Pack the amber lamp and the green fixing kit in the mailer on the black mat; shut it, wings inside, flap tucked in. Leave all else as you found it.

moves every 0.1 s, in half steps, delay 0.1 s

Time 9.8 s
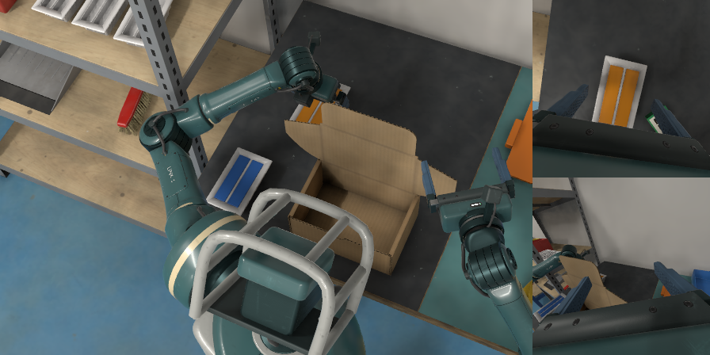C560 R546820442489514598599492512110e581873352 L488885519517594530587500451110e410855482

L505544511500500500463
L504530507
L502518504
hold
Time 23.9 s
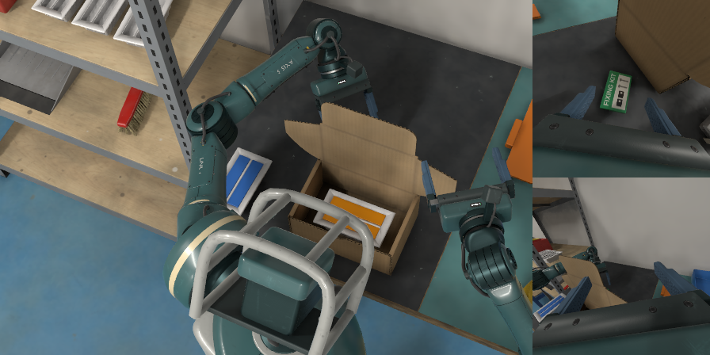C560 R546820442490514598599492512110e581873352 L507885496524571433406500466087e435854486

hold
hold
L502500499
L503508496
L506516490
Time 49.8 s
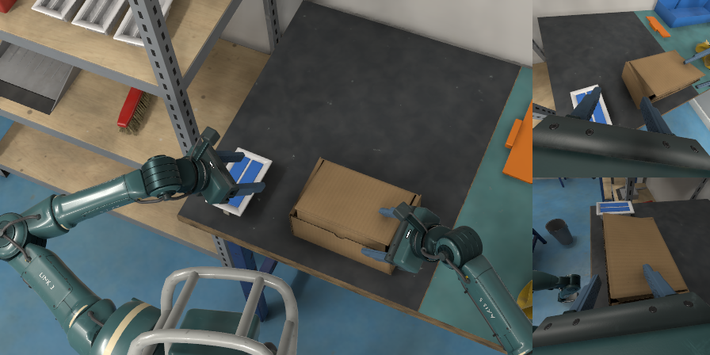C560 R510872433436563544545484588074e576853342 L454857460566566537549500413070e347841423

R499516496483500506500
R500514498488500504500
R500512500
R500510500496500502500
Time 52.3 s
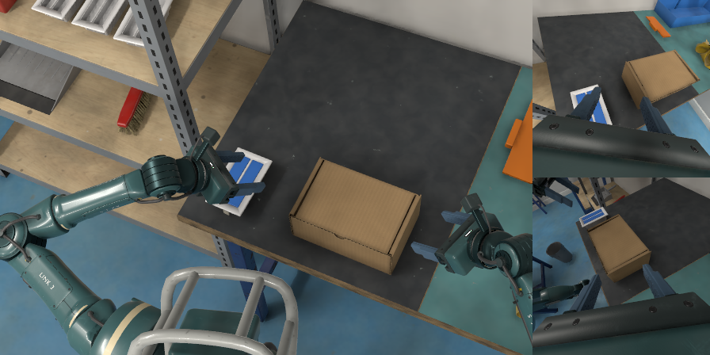C560 R535854424446564554571500571073e581844325 L454858460565566537549500413070e347841423

hold
hold
hold
hold
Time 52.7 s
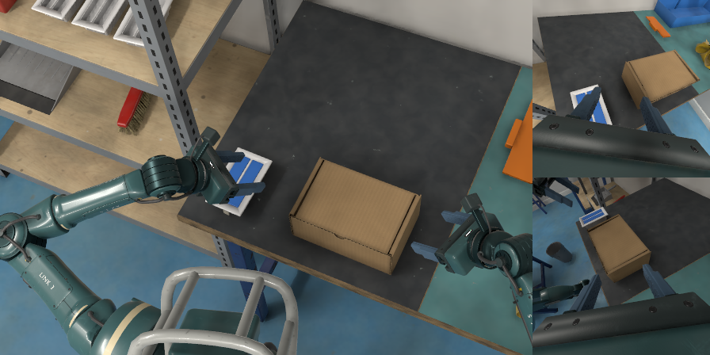C560 R535854424446564554571500571073e581844325 L454858460566566537549500413070e347841423

done
